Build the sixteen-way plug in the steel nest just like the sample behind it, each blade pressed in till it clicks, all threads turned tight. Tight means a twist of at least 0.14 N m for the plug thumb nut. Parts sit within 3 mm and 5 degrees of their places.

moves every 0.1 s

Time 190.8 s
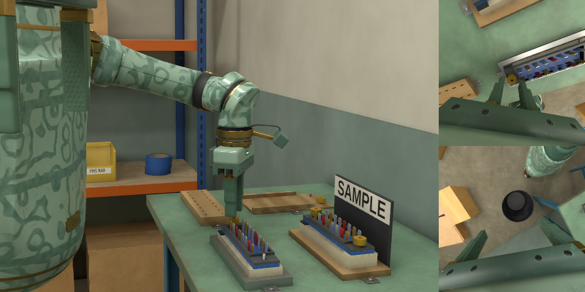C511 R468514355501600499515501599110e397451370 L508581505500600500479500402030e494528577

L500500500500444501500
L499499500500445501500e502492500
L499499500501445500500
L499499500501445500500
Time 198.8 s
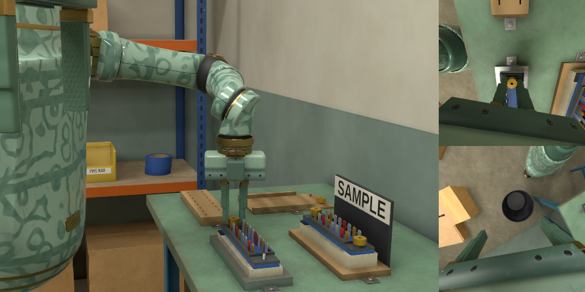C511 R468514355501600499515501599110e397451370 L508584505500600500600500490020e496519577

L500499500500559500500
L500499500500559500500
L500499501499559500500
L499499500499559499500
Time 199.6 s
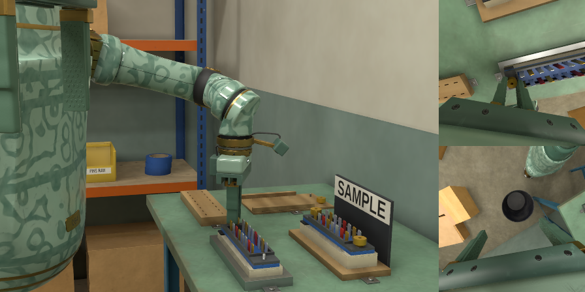C511 R468514355501600499515501599110e397451370 L508584505500600500470500405020e494526577

L500499500499559500500
L500500501499559500500
L500499501499558500500
L500499501500559500500
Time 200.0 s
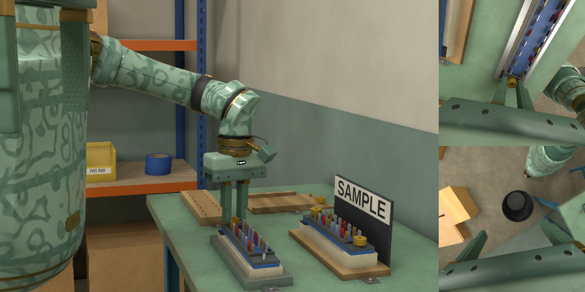C511 R468514354501600499515501599110e397451370 L508584505500600500407500464020e493531577

L500499500500559500500e496513498
L500500500500545500510
L500500500500521500500
L499500500500505500500
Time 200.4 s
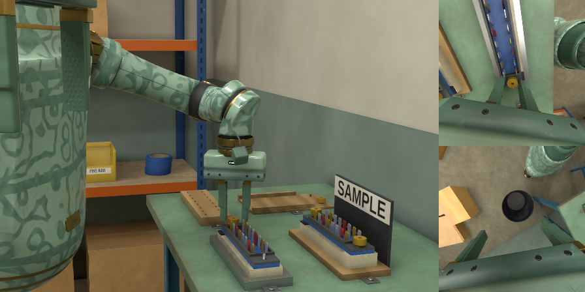C511 R468514355501600499515501599110e397451370 L508584505500600500401500516030e491534576

hold
L499496501500486500500
L499489501500463500500
L500488500500448500500
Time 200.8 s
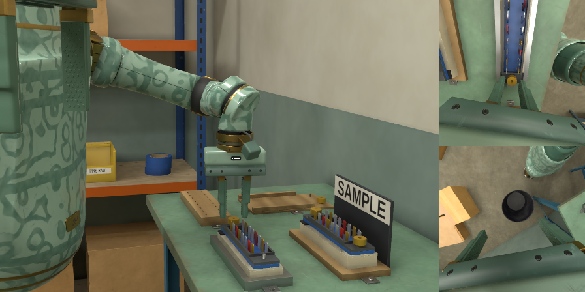C511 R468514355501600499515501599110e397451370 L508582505500600500402500480030e492532576

L500494500500445500500
L500498500500447500500
L499499500500448500500
L499500500500448500500
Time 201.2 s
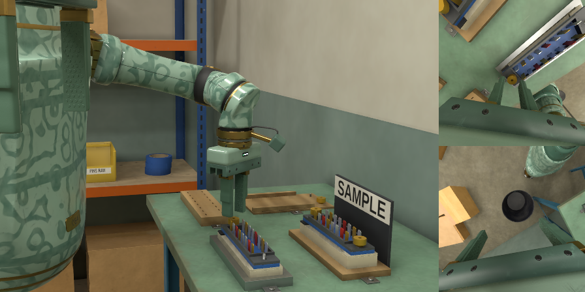C511 R468514355501600499515501599110e397451370 L508581505500600500439500421030e494526577

L500500500500448500500
L500499500500447500500
L499499500500448500500
L500499500500448500500e502494500
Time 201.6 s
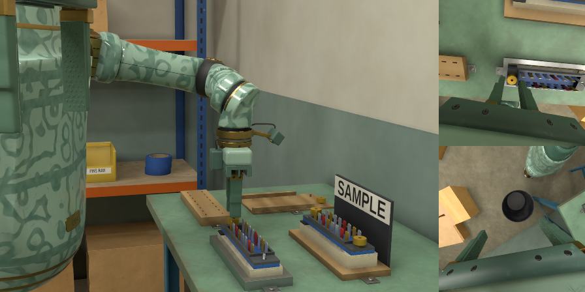C511 R468514355501600499515501599110e397451370 L508581505500600500514500401030e495521577

L500500500500448500500
L500500500500448500500
L499499500500448501500
L499499500501448501500
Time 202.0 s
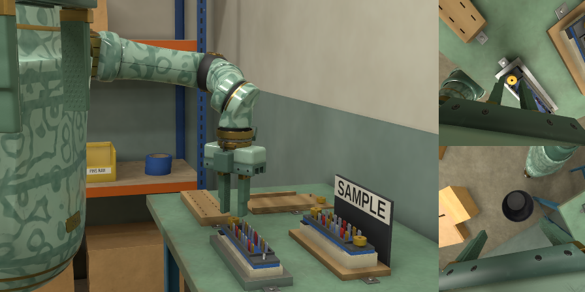C511 R468514355501600499515501599110e397451370 L508581505500600500586500449030e496518577

L500499500501448500500
L500503500500460500500
L499510501500480500500
L499511501
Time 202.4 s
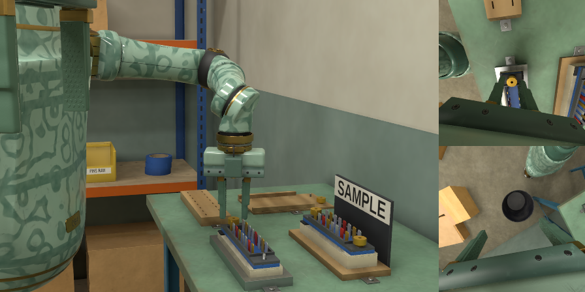C511 R468514355501600499515501599110e397451370 L508584505500600500600500493030e497516576

hold
L500501500
hold
hold
L500499500500500500470
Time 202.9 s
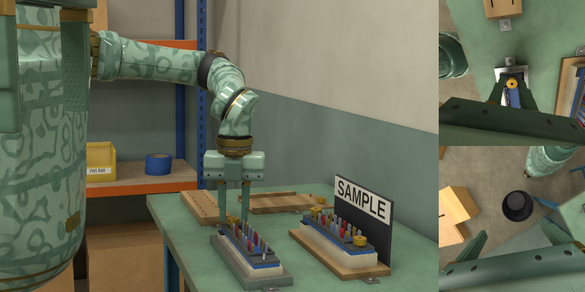C511 R468514355501600499515501599110e397451370 L508584505500600500600500493030e497517576

hold
hold
hold
L500500500500512500500
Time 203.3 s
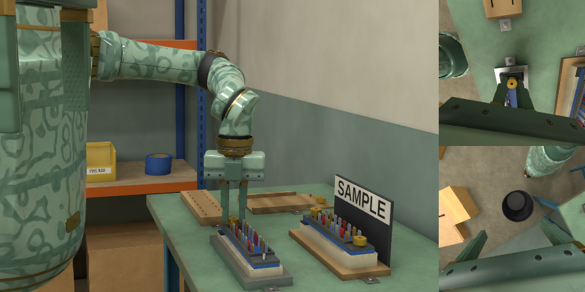C511 R468514355501600499515501599110e397451370 L508584505500600500600500493020e497517576

L500500500500534500500
L500500500499548500500
L500500500499552500500
L500500500500554500500
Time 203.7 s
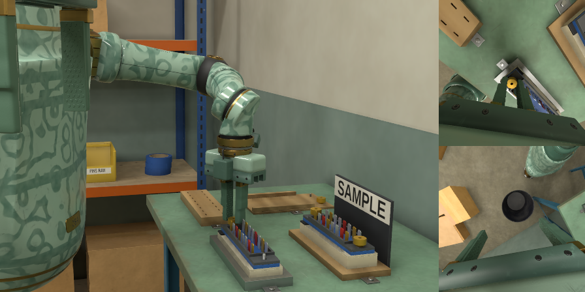C511 R468514355501600499515501599110e397451370 L508584505500600500569500428020e496520577

L500500500500554500500
L499500500500553500500
L499500500499553500500
L499500500499553500500
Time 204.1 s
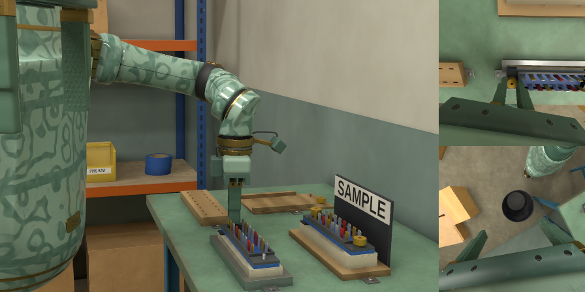C511 R468514354501600499515501599110e397451370 L508584505500600500506500400020e495523577

L499500500499553500500
L500500500499547500500
L500500500500534500500
L500500501500525500500
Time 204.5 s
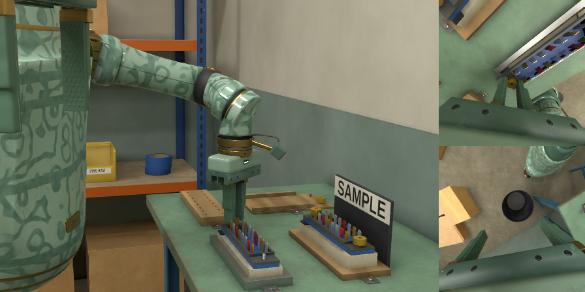C511 R468514355501600499515501599110e397451370 L508584505500600500439500421020e494526577

L500500501500523500500
L500499501500523500500
L500499501500523500500
L500499501499523500500
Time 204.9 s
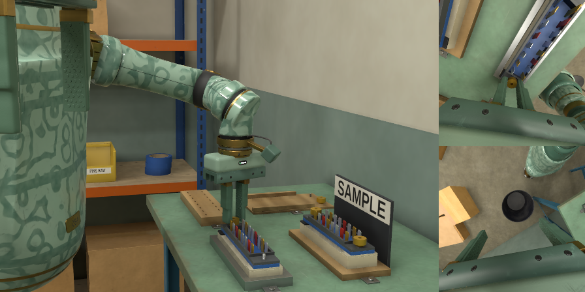C511 R468514354501600499515501599110e397451370 L508584505500600500415500447020e494528576

L500499501499523500500
L500499501500523500500
L500499501500523500500
L500499501500523499500
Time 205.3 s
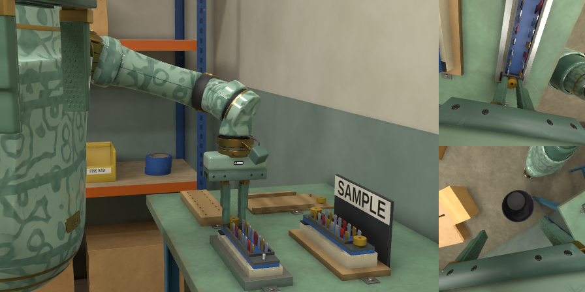C511 R468514354501600499515501599110e397451370 L508584505500600500402499479020e493530577

L500499501500523499500
L500499501500520500500
L500499501500514500500
L500500500500496500500
